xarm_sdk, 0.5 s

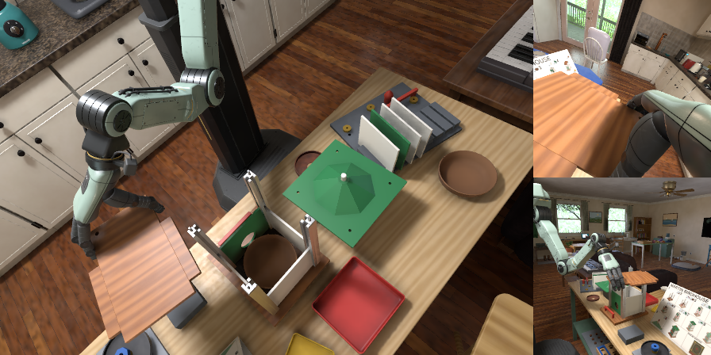R 289 -607 328, 23 -6 -97, -32 -95 -1, 115, tips 20 -24 141, 28 136 143, 5 130 146, -16 134 140. Base. Camera 770 -559 915, -43 31 -85, 78 60 -18
arm.set_servo_cartesian([289.5, -607.2, 328.0, -179.3, -13.6, -18.9])
arm.set_gripper_position(850)
arm.move_thumb(19.7, -23.9, 141.2)
arm.move_index(27.5, 135.6, 142.6)
arm.move_middle(4.7, 129.6, 146.0)
arm.move_ring(-16.1, 133.7, 140.1)
base.move(0.0, 0.0, 0.0)

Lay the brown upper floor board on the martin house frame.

arm.set_servo_cartesian([345.7, -528.0, 364.5, -181.7, -13.1, -12.5])
arm.move_thumb(17.7, 3.9, 148.1)
arm.move_index(26.5, 109.6, 149.6)
arm.move_middle(6.7, 119.6, 148.0)
arm.move_ring(-16.1, 126.7, 143.1)
